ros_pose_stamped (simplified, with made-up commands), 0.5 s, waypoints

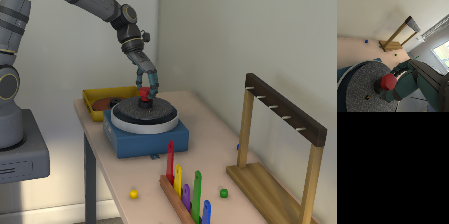R 478 35 158, 0 0 -100, 26 -97 0, 50, tips 12 8 105, 17 70 106, 3 70 105. Base. Camera -46 -1359 742, 36 84 -40, 93 -37 5
pose: {position: {x: 0.4779, y: 0.0348, z: 0.1581}, orientation: {x: -0.991, y: -0.130, z: 0.000, w: 0.001}}
gripper: {position: 0.0499}
thumb: {thumb_x: 0.0124, thumb_y: 0.0079, thumb_z: 0.1046}
index: {index_x: 0.0174, index_y: 0.0704, index_z: 0.1057}
middle: {middle_x: 0.0029, middle_y: 0.0705, middle_z: 0.1052}
base: {forward: 0.0000, left: 0.0000, turn_left: 0.000}

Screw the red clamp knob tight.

pose: {position: {x: 0.4765, y: 0.0353, z: 0.1575}, orientation: {x: -0.795, y: -0.606, z: 0.002, w: 0.002}}
gripper: {position: 0.0504}
thumb: {thumb_x: 0.0126, thumb_y: 0.0075, thumb_z: 0.1046}
index: {index_x: 0.0173, index_y: 0.0702, index_z: 0.1057}
middle: {middle_x: 0.0030, middle_y: 0.0707, middle_z: 0.1053}
